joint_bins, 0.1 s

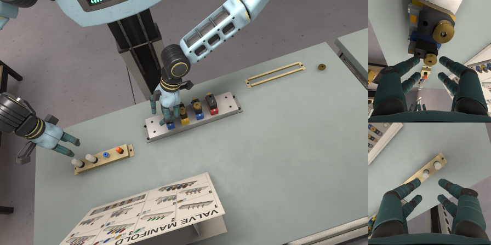R joints 45 69 -54 116 -107 90 -10, 413 -300 170, 0 0 -100, -61 -79 0, 33, tips 18 -24 131, 19 25 131, -19 25 131, -19 -24 131. L joints 86 36 -115 117 -113 43 104, 388 13 121, 12 -41 -91, 96 27 0, 36, tips 19 26 131, 19 -26 131, -19 -26 131, -19 26 131. Torso joints 844. Base. Camera 765 67 763, -45 1 -89, 29 95 -14

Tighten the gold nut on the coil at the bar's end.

128 128 128 128 128 128 128 75 128 128 128 128 128 128 128 128 128 128 128 128 119 123 135 131 110 152 178 81 128 128 128 128 128 128 128 128 128 128 128 128 128 128 128 128
